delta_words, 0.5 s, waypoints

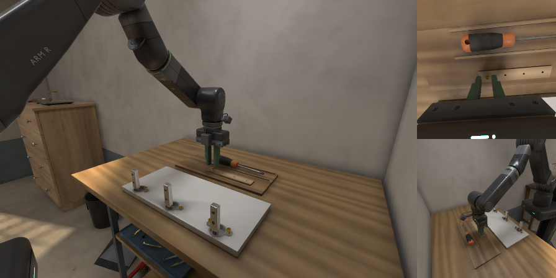R 11 275 633, 0 100 0, 80 0 -60, 22. Base. Camera 1120, 0 28 96, 100 1 0

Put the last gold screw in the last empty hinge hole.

R right 3 down 6 away 2 tipaway 0 B500500500
